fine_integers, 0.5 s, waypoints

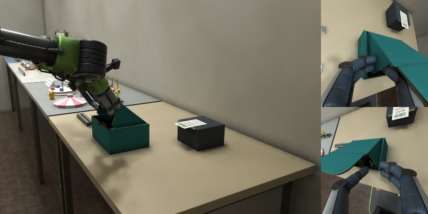R 402 -56 162, 50 40 -77, 22 -92 -34, 24, tips 0 -21 146, 12 20 146, -12 20 146. L 446 123 113, 49 -45 -75, -13 -89 45, 0, tips 0 10 144, 12 -5 141, -12 -7 144. Base. Camera 101 -868 382, 49 83 -25, 86 -50 0
40239,-5594,16248,-26273,-1583,-7805,2424,0,-2138,14564,1152,1953,14634,-1152,2038,14649,44580,12336,11290,25587,-109,7211,0,0,1049,14392,1151,-455,14134,-1152,-655,14435,0,0,0

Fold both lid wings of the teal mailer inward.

38875,-6413,18209,-27324,-6531,-9842,2431,0,-2182,14570,1152,1924,14669,-1152,2002,14639,44604,12249,11217,25551,-119,7142,0,0,-1141,13195,1152,1245,13233,-1152,-156,14236,-21,-3,0
